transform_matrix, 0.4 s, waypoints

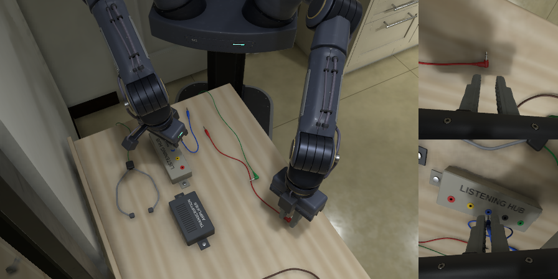R 567 -77 866, -17 9 -98, -46 -89 -1, 7. L 718 227 842, 15 -3 -99, 62 78 7, 20. Camera 1097 97 1667, -57 -8 -82, -14 99 0
right matrix: 0.871 -0.462 -0.166 0.567 -0.453 -0.887 0.093 -0.077 -0.190 -0.005 -0.982 0.866; gripper: 0.007
left matrix: -0.767 0.623 0.151 0.718 0.627 0.779 -0.028 0.227 -0.135 0.073 -0.988 0.842; gripper: 0.020

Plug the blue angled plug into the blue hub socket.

right gripper: 0.000
left matrix: -0.767 0.623 0.151 0.719 0.627 0.779 -0.028 0.227 -0.135 0.073 -0.988 0.842
